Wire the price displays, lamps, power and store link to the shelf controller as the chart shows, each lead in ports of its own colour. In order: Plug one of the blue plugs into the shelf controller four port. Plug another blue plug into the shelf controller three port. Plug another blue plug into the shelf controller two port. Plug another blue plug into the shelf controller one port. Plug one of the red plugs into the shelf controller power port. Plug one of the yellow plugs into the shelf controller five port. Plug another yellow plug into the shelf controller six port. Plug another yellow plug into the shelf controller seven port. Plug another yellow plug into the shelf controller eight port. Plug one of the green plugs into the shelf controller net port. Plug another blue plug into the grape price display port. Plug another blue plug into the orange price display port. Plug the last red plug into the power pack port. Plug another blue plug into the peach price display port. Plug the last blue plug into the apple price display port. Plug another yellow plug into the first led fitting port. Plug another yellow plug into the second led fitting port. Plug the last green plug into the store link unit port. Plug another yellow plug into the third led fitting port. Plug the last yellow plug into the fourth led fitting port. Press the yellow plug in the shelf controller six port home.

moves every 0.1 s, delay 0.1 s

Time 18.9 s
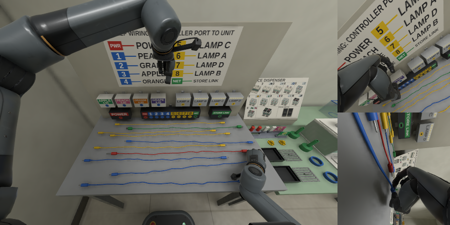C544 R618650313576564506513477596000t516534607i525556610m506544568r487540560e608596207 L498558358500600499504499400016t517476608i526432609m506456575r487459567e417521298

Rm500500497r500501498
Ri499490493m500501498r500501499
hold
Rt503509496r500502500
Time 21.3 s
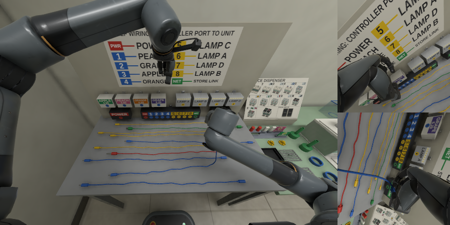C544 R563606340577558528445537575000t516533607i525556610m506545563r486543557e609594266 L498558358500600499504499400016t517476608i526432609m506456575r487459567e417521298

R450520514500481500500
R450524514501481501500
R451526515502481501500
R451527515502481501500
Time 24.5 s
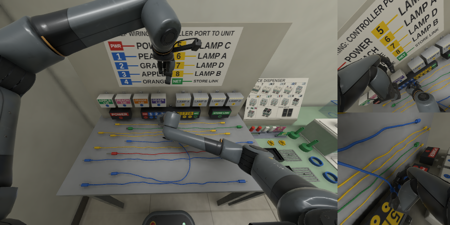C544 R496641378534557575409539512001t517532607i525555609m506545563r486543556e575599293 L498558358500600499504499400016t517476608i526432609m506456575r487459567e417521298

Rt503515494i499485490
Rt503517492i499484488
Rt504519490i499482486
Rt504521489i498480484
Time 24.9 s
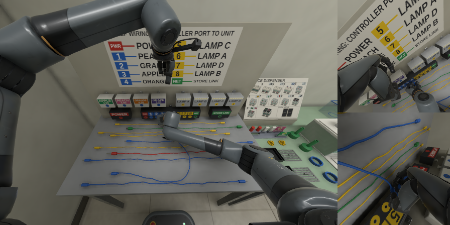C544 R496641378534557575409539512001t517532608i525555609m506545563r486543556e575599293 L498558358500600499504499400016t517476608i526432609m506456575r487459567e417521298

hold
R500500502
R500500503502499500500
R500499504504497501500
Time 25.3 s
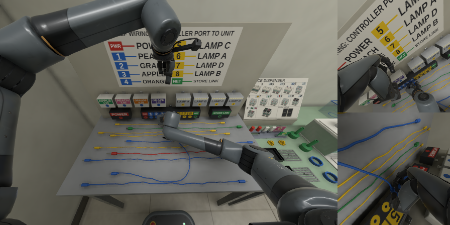C544 R496641378534557575409539512001t517533607i525555609m506545563r486543556e575599293 L498558358500600499504499400016t517476608i526432609m506456575r487459567e417521298

R502499507505497500500
R502500508504497500500
R502499509
R502499511
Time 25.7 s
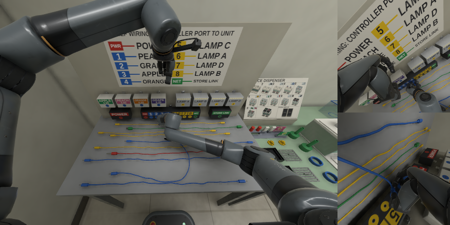C544 R496641379531553579408538510001t517533607i525555609m506545563r486543556e576599292 L498558358500600499504499400016t517476608i526432609m506456575r487459567e417521298

hold
hold
hold
hold
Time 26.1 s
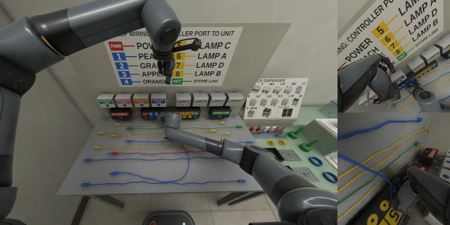C544 R496641381530553579408538510001t517533607i525555609m506545563r486543556e576599293 L498558358500600499504499400016t517476608i526432609m506456575r487459567e417521298

hold
R501499503
R501499500
R500500499
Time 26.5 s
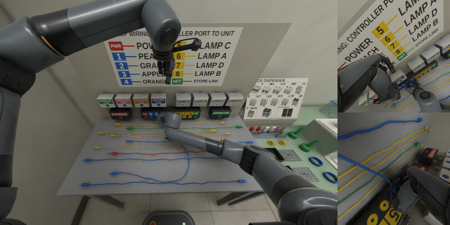C544 R496641381530553580408538510001t517533607i525555609m506545563r486543556e576599292 L498558358500600499504499400016t517476608i526432609m506456575r487459567e417521298

R500500498
hold
R500500498t505518490i499482486
Rt505520489i498480484
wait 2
R500500499t503511495i499489493
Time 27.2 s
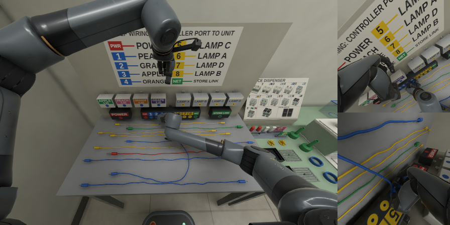C544 R496641380530552580408538510001t516533608i525555609m506545563r486543556e576599292 L498558358500600499504499400016t517476608i526432609m506456575r487459567e417521298

R500500500t500499500i500499500
Ri500501500
R500499499t500498500i500502500
R499498497t500498500i500502500
R497495494t500497500i500503500
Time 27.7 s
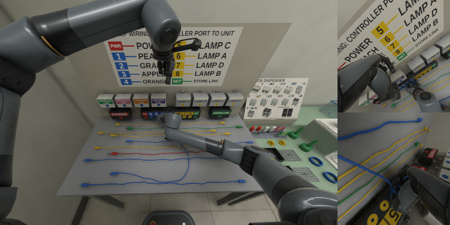C544 R496641380530552580408538510003t516531608i525557610m506545563r486543556e576599292 L498558358500600499504499400016t517476608i526432609m506456575r487459567e417521298

R495489489t501492500i501510499m500499504r500498504
R492483484t501492501i501511499m500499507r500497506
R492477476t501496500m500499507r500498507
R495473469500501500500i500503500m500500506r500499506
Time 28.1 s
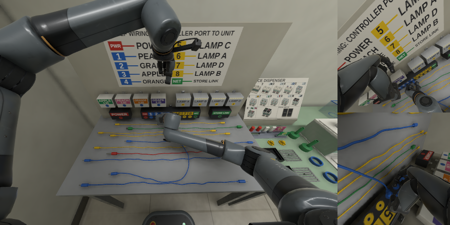C544 R494636375530552580408538510014t517524608i526566609m506544567r487541559e577599291 L498558358500600499504499400016t517476608i526432609m506456575r487459567e417521298

R507476465501506502500m500500505r500500504
R520483464502512505500r500500503
R533494467502518508500e522514472
R542502471502523511500e523515466
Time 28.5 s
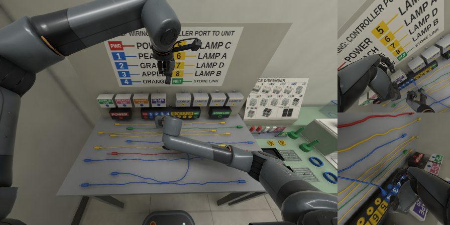C544 R496627362533552578408535516016t517524608i526569609m506543574r487540565e583601286 L498558358500600499504499400016t517476608i526432609m506456575r487459567e417521298

R547506474503525512500
R548506474503526511500
R547506474503526511500
R547506474503525511500
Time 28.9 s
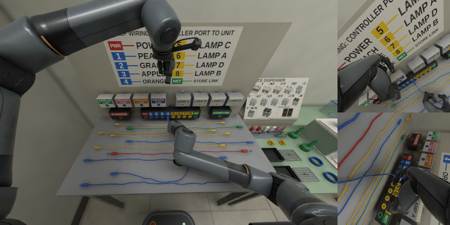C544 R517628348550558564416516551016t517524608i526569609m506543575r487540567e593607269 L498558358500600499504499400016t517476608i526432609m506456575r487459567e417521298

R548506474503525511500
R548506474503526511500
R548506474503526511500e513498459
R549506474503525511500
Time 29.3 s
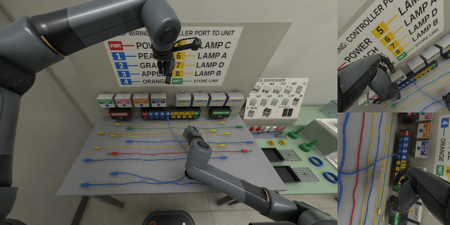C544 R539630336560566545440500580016t517524608i526569609m506543575r487540567e600610250 L498558358500600499504499400016t517476608i526432609m506456575r487459567e417521298

R549506474503525511500
R549506475503525511500
R549506474503525510500
R549506474503526511500e504488460
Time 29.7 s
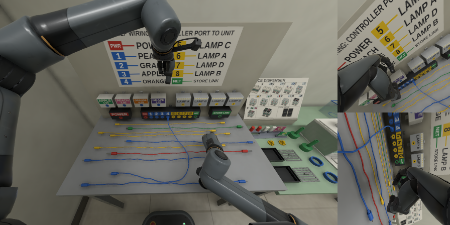C544 R560633325560576525474489596016t517524608i526569609m506543575r487540567e605606231 L498558358500600499504499400016t517476608i526432609m506456575r487459567e417521298

R549506474503526511500e502486461
R547505475502524510500
R537504480502518508500
R524503487501512505500
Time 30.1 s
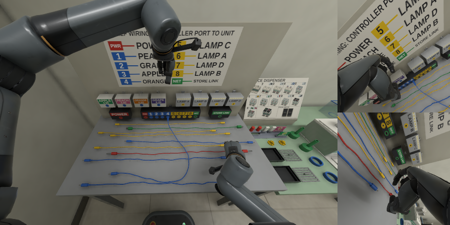C544 R579635314554584509509484598016t517524608i526569609m506543575r487540567e606600213 L498558358500600499504499400016t517476608i526432609m506456575r487459567e417521298

R512502494501507502500
hold
hold
hold
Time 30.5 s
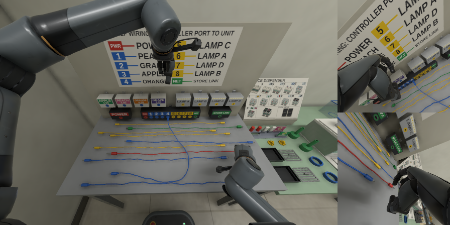C544 R588636309548587503525483595016t517524608i526569609m506543575r487540567e605599208 L498558358500600499504499400016t517476608i526432609m506456575r487459567e417521298

hold
hold
hold
R500504493499500496500
R499509484499500492500
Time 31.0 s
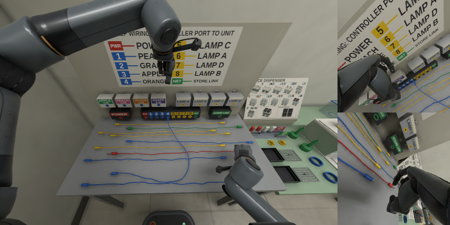C544 R588637309549587503525483595016t517524608i526569609m506543575r487540567e605599208 L498558358500600499504499400016t517476608i526432609m506456575r487459567e417521298

R499516472499501486500e500494489
R499522463499502481500e498494488
R498524464499501482500e495497489
R497523471499501485500e494501493
